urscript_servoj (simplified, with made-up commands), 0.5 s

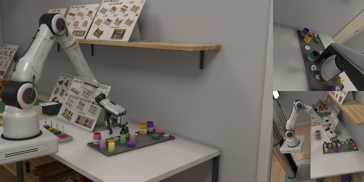R joints -22 29 118 -78 43 111, 603 101 58, 0 0 -100, 73 -68 0, 22, tips 21 36 177, 22 97 178, 9 62 105, -14 58 93, -31 56 85. Torso joints 517. Base. Camera -337 -1416 626, 57 80 -19, 82 -58 1
servoj([-0.3904, 0.4996, 2.0533, -1.3627, 0.7431, 1.9376])
rq_move(213)
set_thumb([0.021, 0.036, 0.177])
set_index([0.022, 0.097, 0.178])
set_middle([0.009, 0.062, 0.105])
set_ring([-0.014, 0.058, 0.093])
set_little([-0.031, 0.056, 0.085])
set_torso([0.517])
set_base([0.000, 0.000, 0.0000])

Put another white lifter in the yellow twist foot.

servoj([-0.3898, 0.5745, 2.0431, -1.4426, 0.7164, 2.0516])
set_index([0.021, 0.097, 0.178])
set_little([-0.030, 0.056, 0.084])
set_base([0.000, 0.000, 0.0002])
